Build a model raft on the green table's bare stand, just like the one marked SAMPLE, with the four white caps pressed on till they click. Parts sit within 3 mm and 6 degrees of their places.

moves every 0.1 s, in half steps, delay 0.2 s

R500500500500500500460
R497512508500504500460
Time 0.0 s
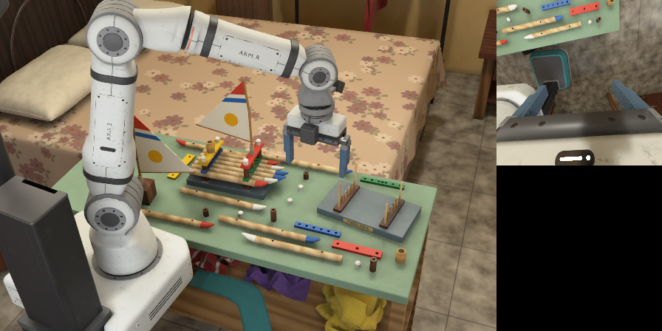C536 R526686504499600500588501452110e438603502

R495532522500512500460
R491560537500524500460
R488588545500538500460
R486604551500548500460
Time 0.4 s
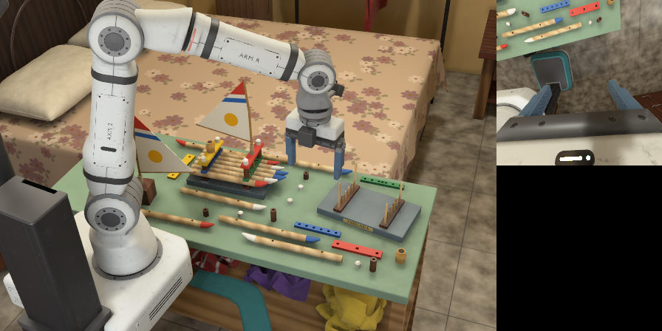C536 R525696510499600500581501441083e439603503

R486610551501552497460
R486610551501556497467
R486608551502560499500
R486608551500562500500
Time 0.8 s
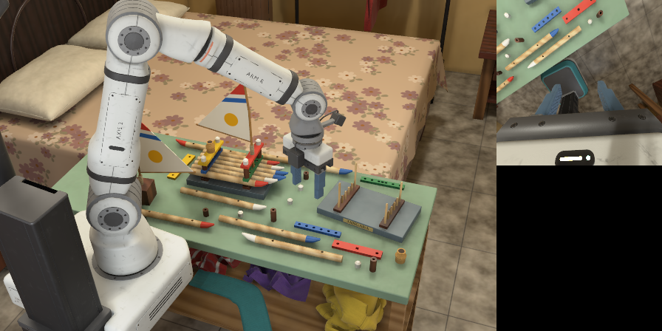C536 R522720520500600499551500414047e447605507

R486610551500562500500
R486610551500562500500
R486610551502560499500
R486608551502556499500
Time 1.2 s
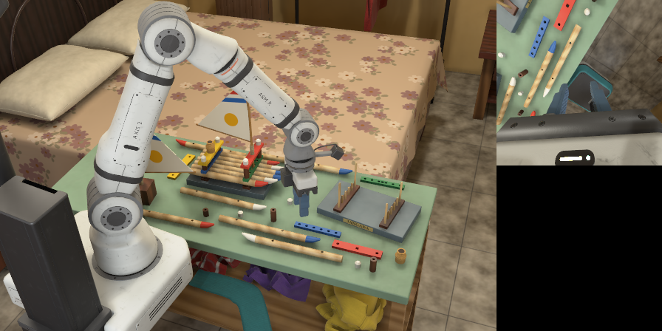C536 R519741530499600499512499401037e461612514

R485606549500552500500
R488594541500542500500
R492576530502530499500
R494552520502520499500
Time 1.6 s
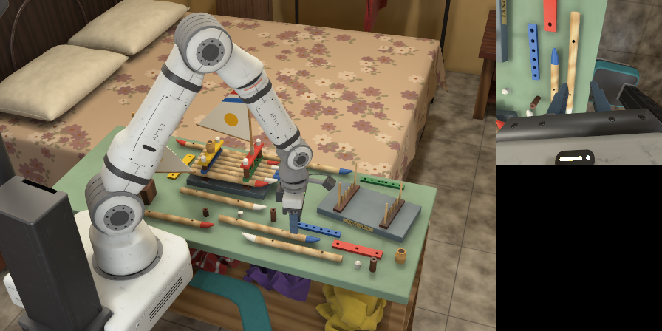C536 R517764540499600498475498403037e476623525

R494532511500512500500
R497520508500506500500
R500512504500504500500
R500508500
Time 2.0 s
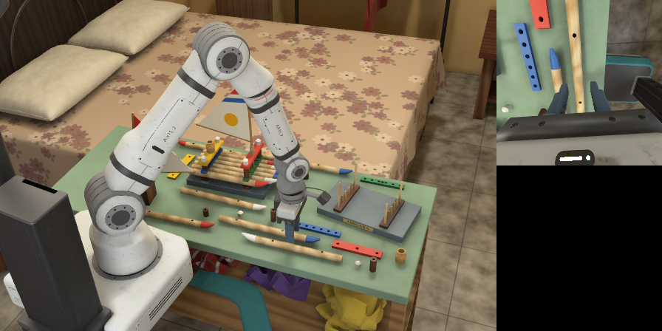C536 R516773544499600498464498407037e481629530

hold
hold
hold
hold
R504512498502500499500
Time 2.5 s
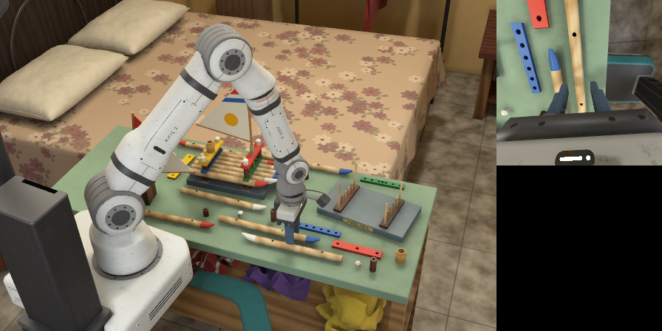C536 R516773544499600498463498407037e482630530

R507526497504500498500
R505536496
R501538497
R500532500
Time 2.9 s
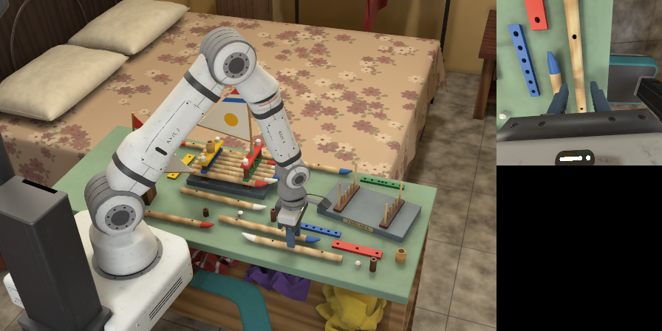C536 R516779543500600500463500407037e485633530

R500524500
R500516500
R500508500
hold
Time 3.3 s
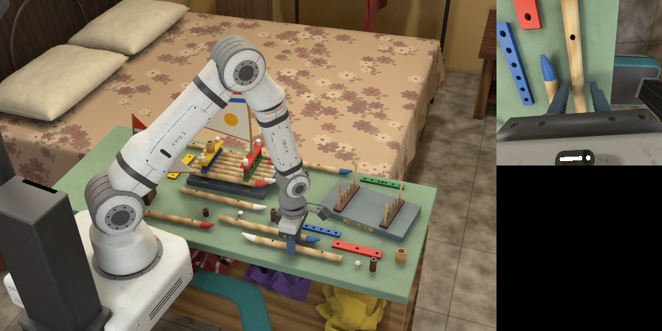C536 R516784543500600500463500407037e489637532

R500500500
R500500500500500500463
hold
hold
hold
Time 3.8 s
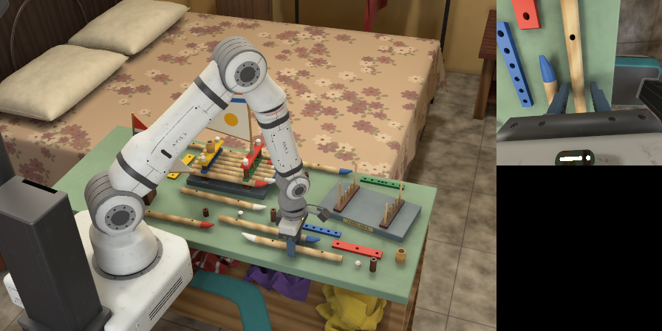C536 R517784543500600500463500407030e489638532

hold
hold
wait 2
R500480500
R504458503
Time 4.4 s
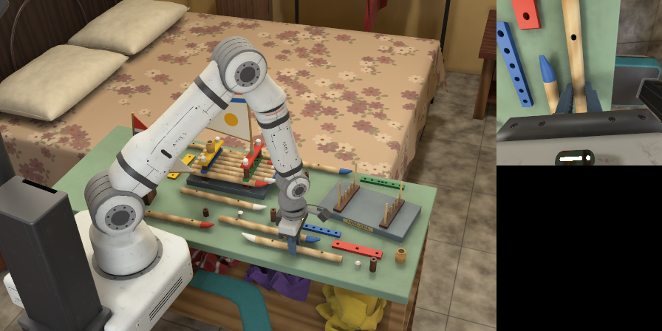C536 R516784543500600500463500407019e489638532

R514446507500502500500
R526446514500504500500
R553444528501506502500
R574440540501508502500
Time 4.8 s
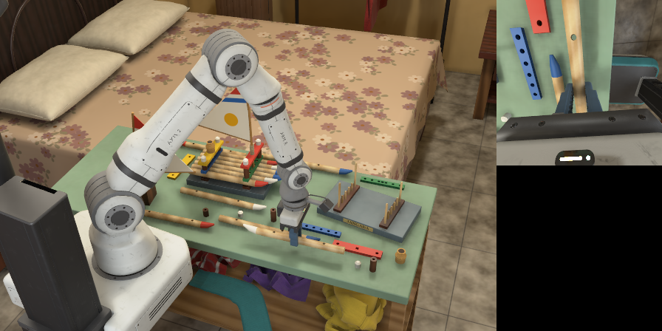C536 R520774545500600500462500408019e484631530

R588440547501510502500
R593444552501512502500
R595446553501512502500
R595448553503512501500
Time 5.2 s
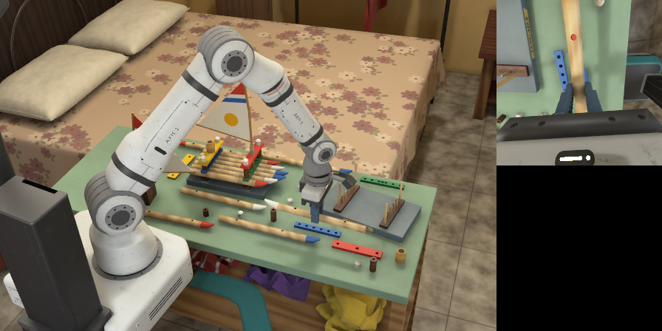C536 R538761555498600501455500411019e484632531

R593452552503512501500
R585460551503510501500
R569478547502508499500
R550496541499508498500
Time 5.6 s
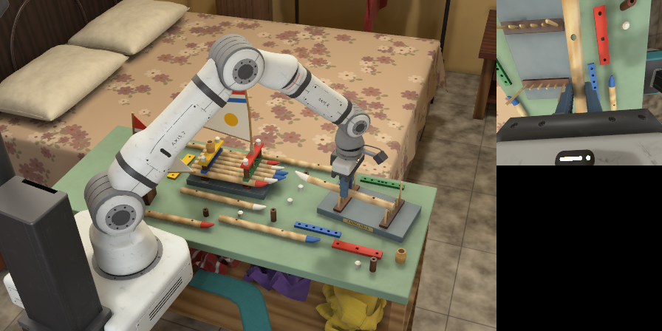C536 R559750567497600502447500415019e490639534

R533514533498506496500
R522528527498504496500
R510538517498500496500
R501544506
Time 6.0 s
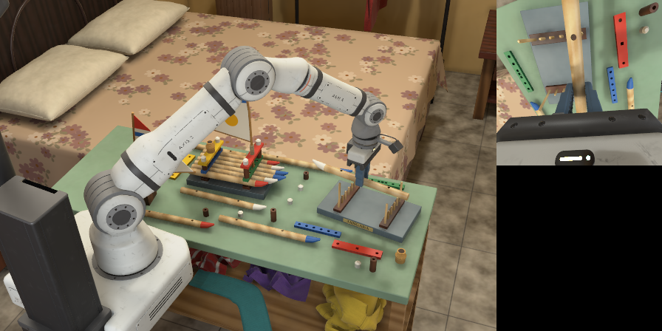C536 R566753574498600501444500417019e494648539

R497540499499496498500
R497530499
R497520499
R499512498
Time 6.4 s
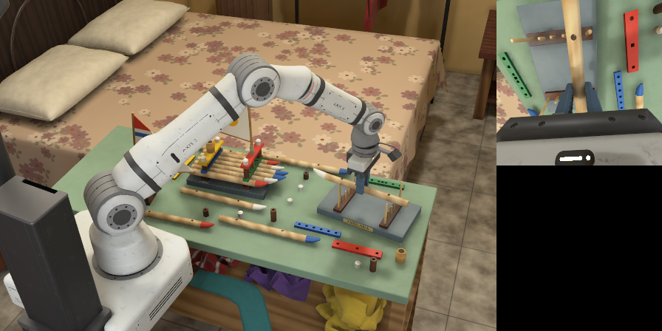C536 R566762574500600500445500416019e496652540

R499506498
hold
hold
hold
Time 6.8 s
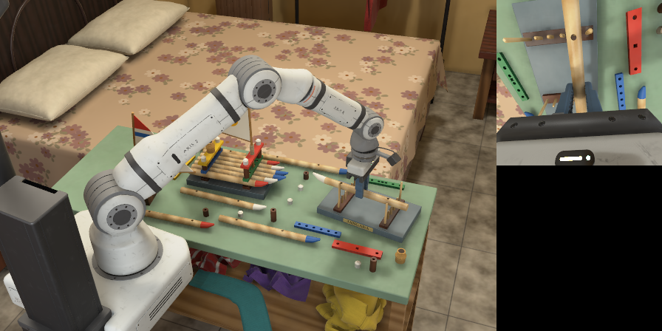C536 R566764574500600500445500416019e497653541

R504504498
R506508495500498500500
R506514495
R504516498
R500520500
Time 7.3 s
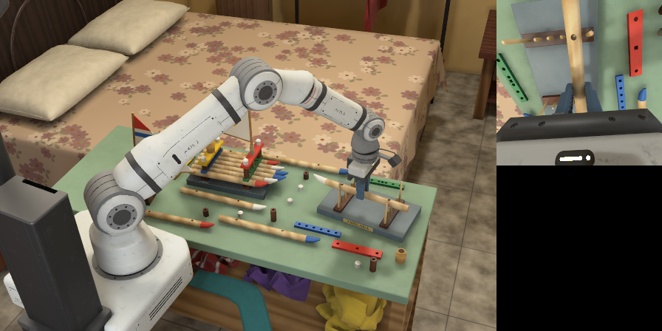C536 R567765574499600500446500416019e497654540

R500520500
R500516500
R500514500
R499516498
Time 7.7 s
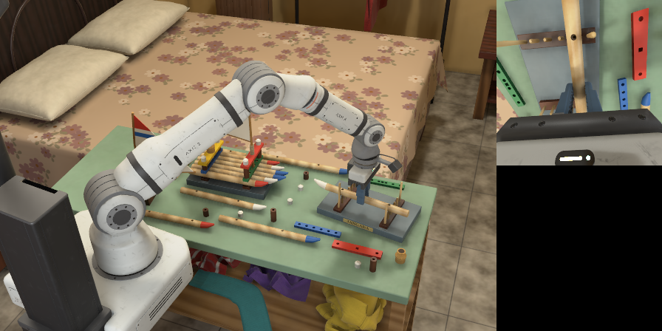C536 R567770574500600500446500416019e499657541

R500520500
R500520500
R498520501
R497516499
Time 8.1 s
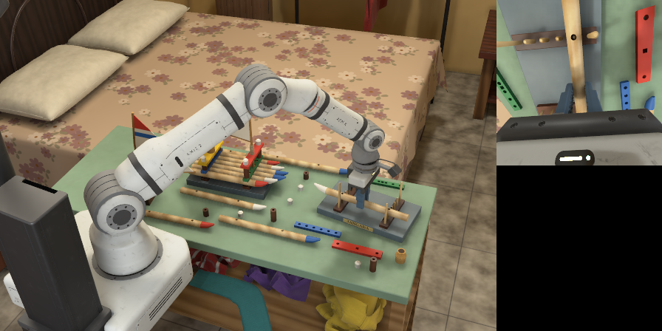C536 R567774574500600500446500416019e500659542

R499512498
hold
hold
hold
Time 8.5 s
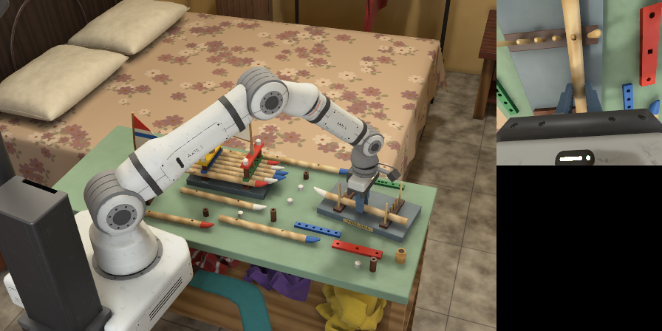C536 R567776573500600500446500416019e500661542

R500500500500500500510
hold
hold
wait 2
R500498500
